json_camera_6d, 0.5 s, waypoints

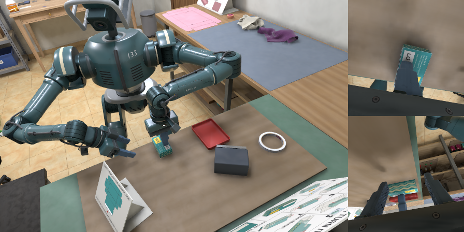R -169 118 858, 68 33 66, -41 -58 71, 66. L -33 98 867, 9 75 66, -91 33 -25, 0. Base. Camera 693, -9 -74 -66
{"right": {"position": [-0.169, 0.118, 0.858], "rotation": [-0.614, 0.746, 0.257, -0.407, -0.578, 0.707], "gripper": 0.066}, "left": {"position": [-0.033, 0.098, 0.867], "rotation": [0.404, 0.575, -0.712, -0.910, 0.332, -0.249], "gripper": 0.000}, "base": [0.000, 0.000, 0.000]}

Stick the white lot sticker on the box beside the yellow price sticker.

{"right": {"position": [-0.169, 0.119, 0.858], "rotation": [-0.615, 0.746, 0.257, -0.407, -0.579, 0.706], "gripper": 0.066}, "left": {"position": [-0.034, 0.089, 0.857], "rotation": [0.405, 0.578, -0.709, -0.910, 0.334, -0.247], "gripper": 0.000}, "base": [0.000, 0.000, 0.000]}
